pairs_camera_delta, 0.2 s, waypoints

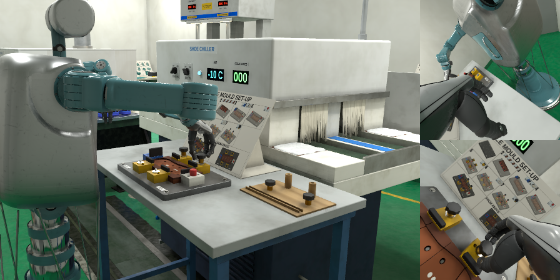R -32 50 1370, -1 98 21, 73 -14 67, 39, tips 15 20 124, 24 74 125, 6 74 125. L -433 -90 1656, -1 97 22, -40 -21 89, 64, tips 15 -7 124, 21 -87 126, 4 -86 125. Base. Camera 442, 1 -97 -23

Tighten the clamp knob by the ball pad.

R: position x=+1 y=-1 z=+0 rotation rx=+0.7 ry=-23.9 rz=-5.5 grip=-1 thumb thumb_x=+0 thumb_y=+0 thumb_z=+0 index index_x=+0 index_y=+1 index_z=+0 middle middle_x=+0 middle_y=+0 middle_z=+0 | L: position x=+0 y=+0 z=+0 grip=+1 thumb thumb_x=+0 thumb_y=+0 thumb_z=+0 index index_x=+0 index_y=+0 index_z=+0 middle middle_x=+0 middle_y=+0 middle_z=+0 | base forward=+0 left=+0 turn_left=+0.0
